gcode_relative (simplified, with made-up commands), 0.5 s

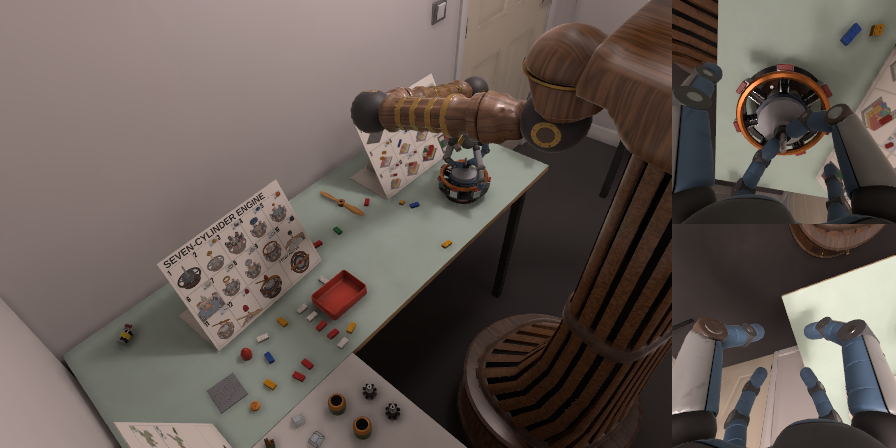R 529 -360 928, 0 0 -100, 77 64 0, 83, tips 0 -51 178, 52 0 179, 0 51 178, -52 0 179. L 537 -8 917, -1 1 -100, 29 96 1, 16, tips 0 18 162, 116 0 177, 0 -18 162, -116 0 177. Base. Camera -408 981 1965, 64 -32 -70, -52 -85 -9

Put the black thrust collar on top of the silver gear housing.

T2 G91 G1 X0.0 Y0.0 Z0.0 A0.0 B0.0 C0.0 S17.9
T2 M100 (thumb) 0.0 5.6 3.0
T2 M100 (middle) 0.2 -8.6 4.4
